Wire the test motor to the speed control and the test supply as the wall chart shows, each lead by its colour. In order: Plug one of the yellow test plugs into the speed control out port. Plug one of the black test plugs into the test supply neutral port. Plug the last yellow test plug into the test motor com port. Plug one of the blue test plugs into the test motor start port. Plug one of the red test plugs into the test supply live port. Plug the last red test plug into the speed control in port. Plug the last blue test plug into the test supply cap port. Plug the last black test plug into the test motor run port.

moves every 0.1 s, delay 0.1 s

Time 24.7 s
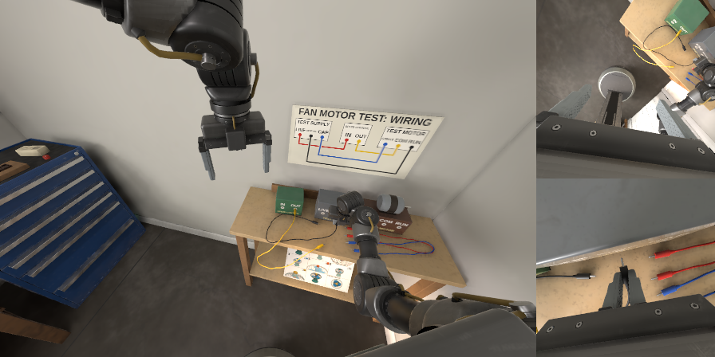C541 R582682379507596525596500474012e573640291 L484566330500600500598500522110e440482280

R502501509
R502500508
R502500508
R502499509
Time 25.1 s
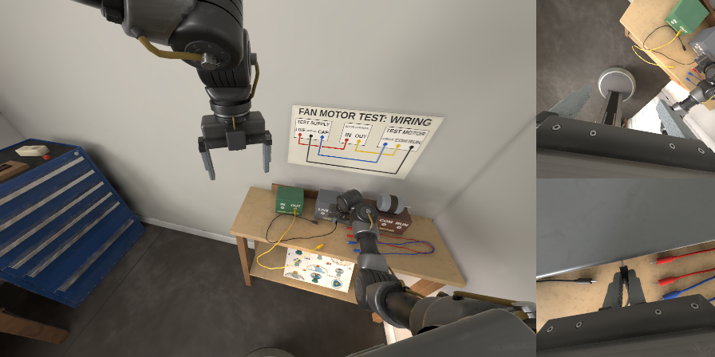C541 R583682382507597525597499474012e575638294 L484566330500600500598500522110e440482280

R503500512
R503500512
R503500510
hold
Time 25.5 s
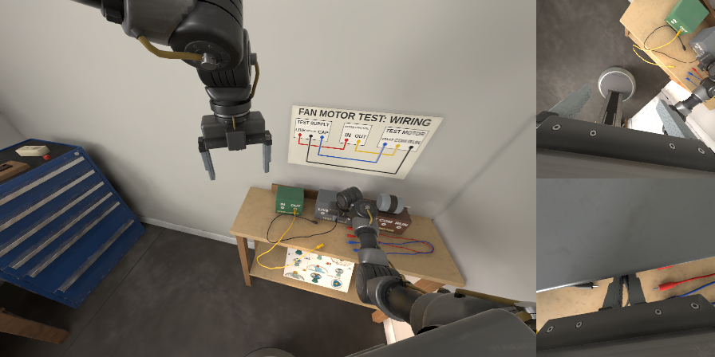C541 R584682386507597524597499475012e576636298 L484565330500600500598500522110e440482280

R501500504
R500500501
R499501500
R499501498
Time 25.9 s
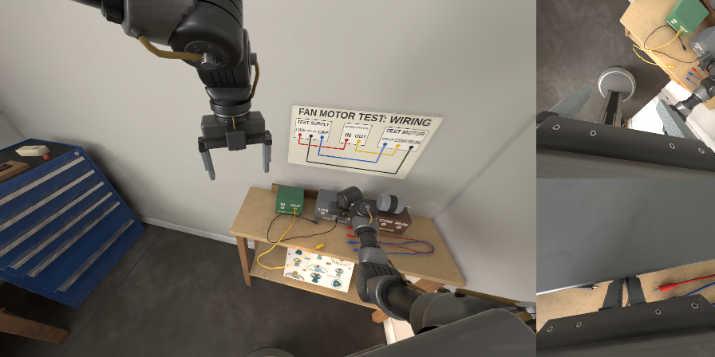C541 R584682385507597525597499474012e576637296 L484566330500600500598500522110e440482280

hold
hold
R499500498500500500521
hold
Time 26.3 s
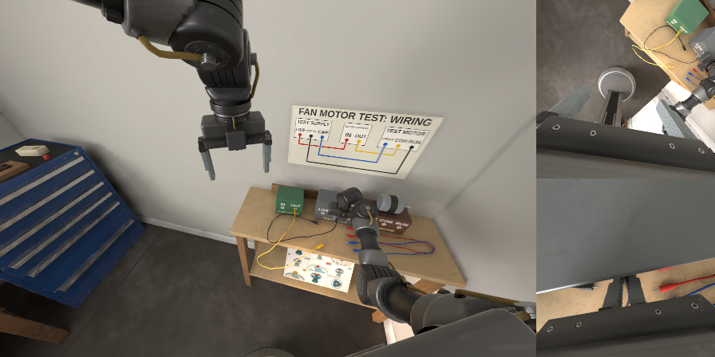C541 R584682385507596526597500474012e576637295 L484566330500600500598500522110e440482280

hold
R499500500
hold
hold
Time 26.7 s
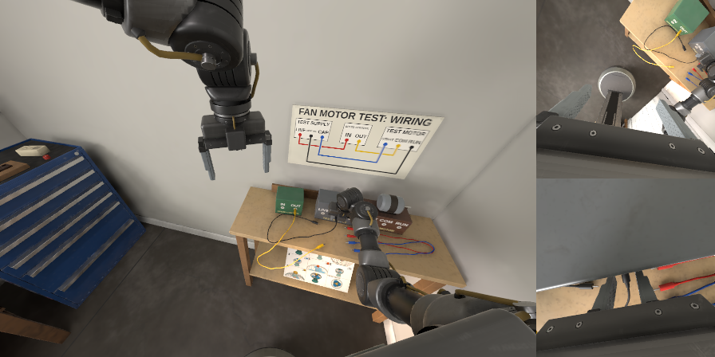C541 R583682385507596526597500474033e576637295 L484565330500600500598500522110e440482280

R500498498500501500500
R498488490500507500500
R494480481500514500500
R488483474500522500500
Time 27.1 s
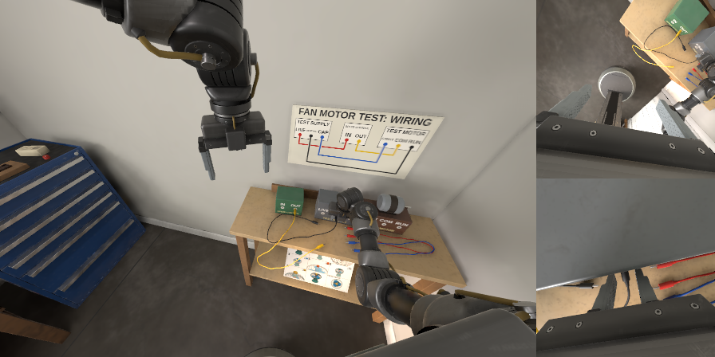C541 R583681383508596526596500471033e575638294 L484566330500600500598500522110e440482279

R482494469500526500496
R476503468500527500500
R473506469499528500500
R470508469499528500500
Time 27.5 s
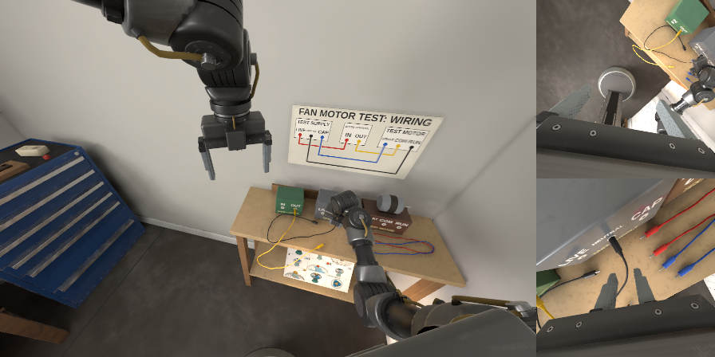C541 R575677370517596521578500437029e574643284 L484565330500600500598500522110e440482280

R467509469500527501500
R467512470500524501500
R470513474499520501500
R481510484499512500500
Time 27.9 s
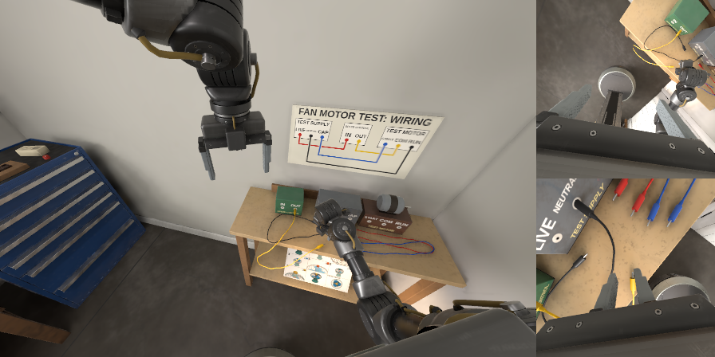C541 R562681358523596513550500413029e575645279 L484566330500600500598500522110e440482280

R493504494
hold
hold
R499513500500502500500
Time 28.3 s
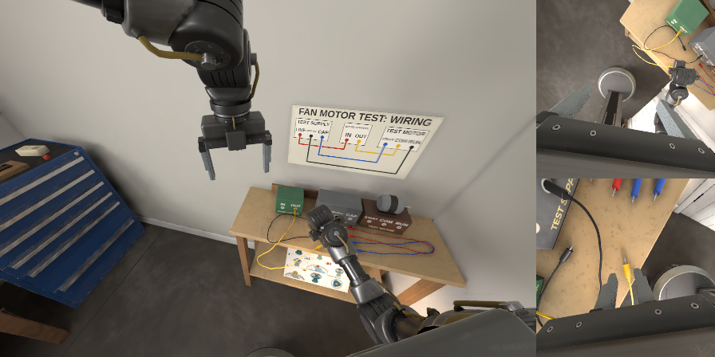C541 R559683355524596511543500410029e575645278 L484566330500600500598500522110e440482280

R498526499500504500500
R499527498500504500500
R500518499
R500509499
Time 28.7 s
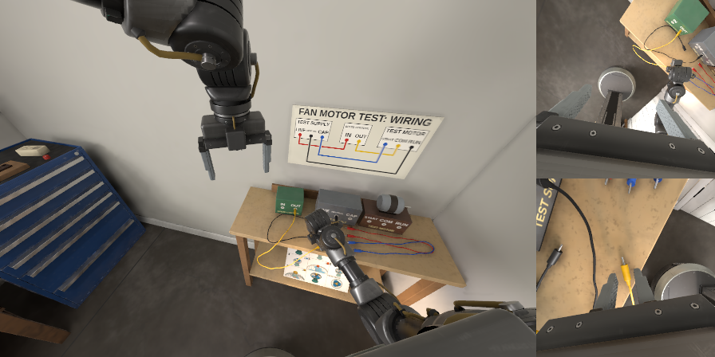C541 R559691355525596510540499408029e575645278 L484566330500600500598500522110e440482280

hold
R500501499
R500501499500500500471
hold
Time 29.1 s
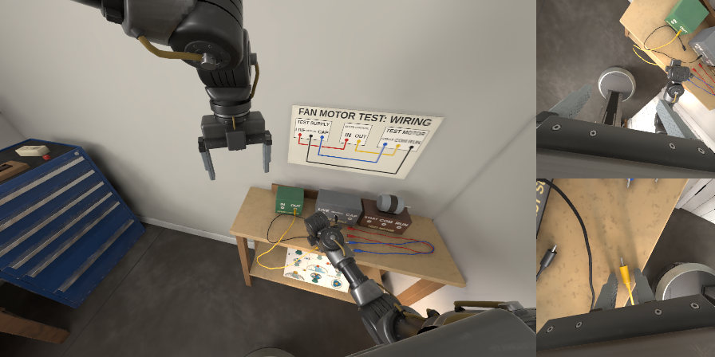C541 R559693355524596510539500408029e576645278 L484566330500600500598500522110e440482280

hold
hold
hold
hold
